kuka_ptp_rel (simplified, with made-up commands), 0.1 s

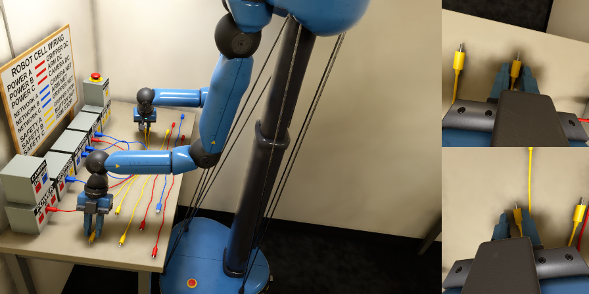R joints -12 -7 96 -24 -87 88, 404 -239 852, 11 -39 -91, -96 -27 0, 23. L joints 9 0 87 -24 -83 84, 425 363 843, 0 41 -91, 100 2 0, 23. Torso joints 802. Base. Camera 123 1029 1711, -5 -81 -58, -99 -4 15

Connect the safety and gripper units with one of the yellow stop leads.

R: PTP_REL {A1 -0.02, A2 0.08, A3 -1.06, A4 -0.04, A5 0.90, A6 0.42}
L: PTP_REL {A1 0.08, A2 0.04, A3 -0.47, A4 -0.02, A5 0.43, A6 0.11}
